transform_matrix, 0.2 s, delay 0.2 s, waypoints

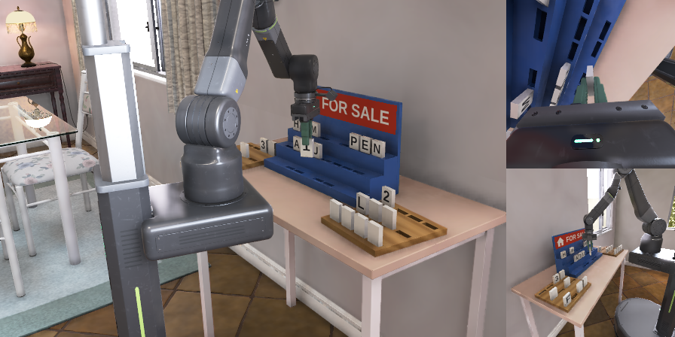R 426 277 924, 0 -4 -100, -72 -70 3, 11. Base. Camera -203 -1191 1391, 28 90 -33, 95 -31 -5
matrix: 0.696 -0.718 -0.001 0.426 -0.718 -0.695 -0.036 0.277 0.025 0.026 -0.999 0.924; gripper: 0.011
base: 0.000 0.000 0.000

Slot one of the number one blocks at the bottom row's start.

matrix: 0.288 -0.958 -0.004 0.403 -0.958 -0.288 -0.009 0.364 0.007 0.007 -1.000 0.911; gripper: 0.000
base: 0.000 -0.001 0.000
